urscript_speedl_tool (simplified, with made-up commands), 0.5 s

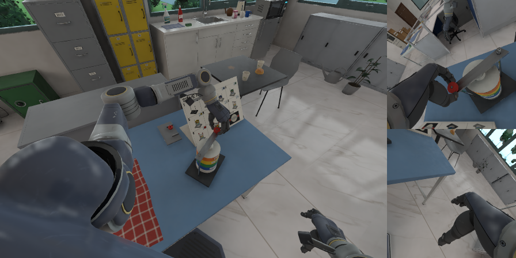R 392 608 65, 0 100 0, 49 0 87, 96, tips 15 -12 123, 21 102 125, 4 107 125, -12 107 122, -28 105 102. L 107 489 434, 1 100 -1, -77 1 63, 24, tips 15 -28 124, 23 -66 125, 7 -68 125, -10 -43 56, -22 -42 51. Base. Head 30 48. Camera 1511, 0 75 67, 100 0 0

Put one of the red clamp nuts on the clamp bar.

right: speedl(in_tool([0.000, 0.000, 0.000, 0.00, 0.00, 0.00]), a=5)
right: rq_move(0)
right: set_thumb([0.000, 0.000, 0.000])
right: set_index([0.000, 0.000, 0.000])
right: set_middle([0.000, 0.000, 0.000])
right: set_ring([0.000, 0.000, 0.000])
right: set_little([0.000, 0.000, 0.000])
left: speedl(in_tool([-0.001, 0.001, 0.000, -0.02, 0.01, 0.58]), a=5)
left: rq_move(231)
left: set_thumb([0.000, 0.000, 0.000])
left: set_index([0.000, 0.000, 0.000])
left: set_middle([0.000, 0.000, 0.000])
left: set_ring([0.000, 0.000, 0.000])
left: set_little([0.000, 0.000, 0.000])
set_base([0.000, 0.000, 0.000])
set_head([0.00, 0.00])
